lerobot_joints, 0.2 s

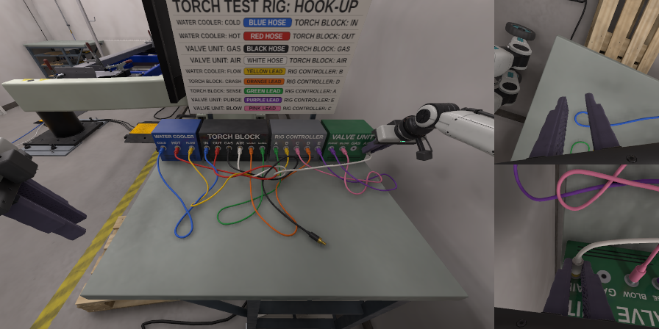R joints 88 46 -97 47 94 -48 1, 724 -463 79, 58 0 -82, -1 100 0, 14. L joints 81 87 -60 127 106 -96 -14, 334 330 179, 11 -17 -98, 84 54 0, 27. Torso joints 371. Base. Head 1 41. Camera 152 2 489, 76 1 -65, 1 -100 0
{"right_j1.pos": 87.9, "right_j2.pos": 45.9, "right_j3.pos": -97.0, "right_j4.pos": 47.2, "right_j5.pos": 94.2, "right_j6.pos": -47.8, "right_j7.pos": 0.9, "right_grip.pos": 11, "left_j1.pos": 81.1, "left_j2.pos": 86.9, "left_j3.pos": -59.8, "left_j4.pos": 127.4, "left_j5.pos": 105.9, "left_j6.pos": -96.2, "left_j7.pos": -14.4, "left_grip.pos": 21, "t1.pos": 370.8, "forward.pos": 0.0, "left.pos": 0.0, "turn_left.pos": 0.0, "pan.pos": 0.6, "tilt.pos": 40.7}

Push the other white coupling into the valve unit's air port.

{"right_j1.pos": 87.8, "right_j2.pos": 46.5, "right_j3.pos": -96.8, "right_j4.pos": 48.2, "right_j5.pos": 93.5, "right_j6.pos": -47.1, "right_j7.pos": 1.6, "right_grip.pos": 0, "left_j1.pos": 81.1, "left_j2.pos": 86.8, "left_j3.pos": -59.7, "left_j4.pos": 127.3, "left_j5.pos": 105.9, "left_j6.pos": -96.3, "left_j7.pos": -14.4, "left_grip.pos": 21, "t1.pos": 370.6, "forward.pos": 0.2, "left.pos": 0.0, "turn_left.pos": 0.0, "pan.pos": 0.6, "tilt.pos": 40.7}
